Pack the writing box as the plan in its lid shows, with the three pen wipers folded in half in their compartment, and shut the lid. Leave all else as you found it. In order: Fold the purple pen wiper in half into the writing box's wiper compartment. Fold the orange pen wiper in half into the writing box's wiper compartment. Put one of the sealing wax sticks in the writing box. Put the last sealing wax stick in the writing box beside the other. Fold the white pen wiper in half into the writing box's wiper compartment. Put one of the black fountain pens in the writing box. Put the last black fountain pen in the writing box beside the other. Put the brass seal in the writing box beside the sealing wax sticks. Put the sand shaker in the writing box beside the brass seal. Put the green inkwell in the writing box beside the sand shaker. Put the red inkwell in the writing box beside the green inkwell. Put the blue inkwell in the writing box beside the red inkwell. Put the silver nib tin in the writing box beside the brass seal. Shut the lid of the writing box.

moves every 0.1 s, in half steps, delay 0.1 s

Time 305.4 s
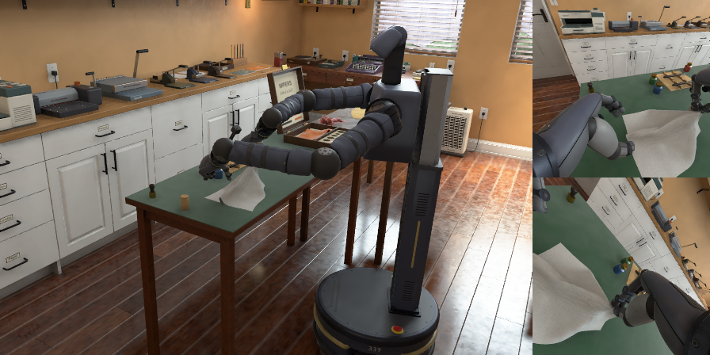C522 R489653684512597519414500551000t513536624i524545624m506547625r490542556l478542551e542604735 L464652638529581552587500451055t515488624i524418625m507418625r490460566l479461560e546617577

R510466518507500496500e498460509
R510464518507498496500e498466511
R510470518507498494500e498478511 Le500498500
R510474516505500495500
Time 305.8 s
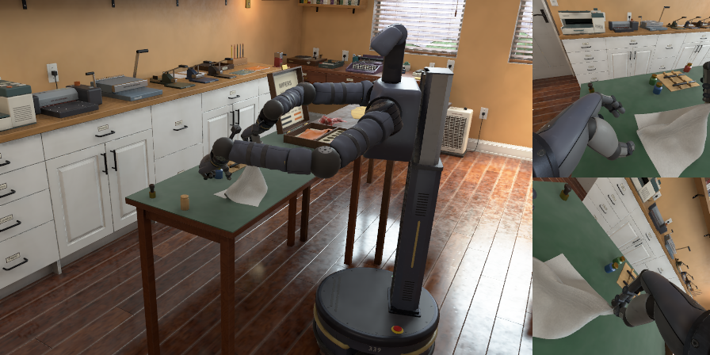C522 R492646688514596524414500551000t513536624i524545624m506547625r490542556l478542551e541597737 L464652638529581552587500451055t515488624i524418625m507418625r490460566l479461560e546616577

R507482513504500497500
R504486509
R503494504502500500500
hold
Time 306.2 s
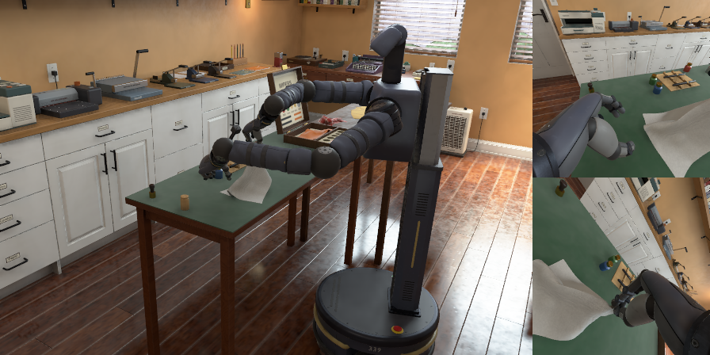C522 R493643690516595526414500551000t513536624i524545624m506547625r490542556l478542551e541596738 L464652638529581551587500451055t515488624i524418625m507418625r490460566l479461560e546616577

hold
hold
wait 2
R501496504502498500500 L503500504502498500500
R502490510504494497500 L508500509504496499500t500502500i500499500m500499500
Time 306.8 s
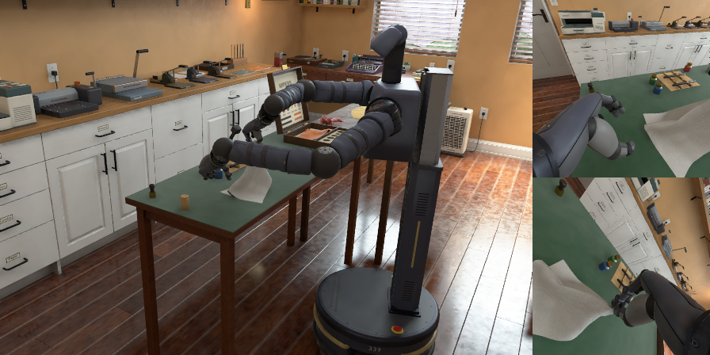C522 R493643690516595527414500551000t513536624i524545624m506547625r490542556l478542551e541596738 L464652638529581552587500451055t515488624i524418625m507418625r490460566l479461560e546616577

R502478520507488496500e499472513 L517502515505492497500
R504468528511484494500e502452520 L525502521507488496500i500498500m500498500
R505462534515480493500 L532504528509484496500
R505460536517478492500 L535504532511482496500t501502500i500498500m500498500
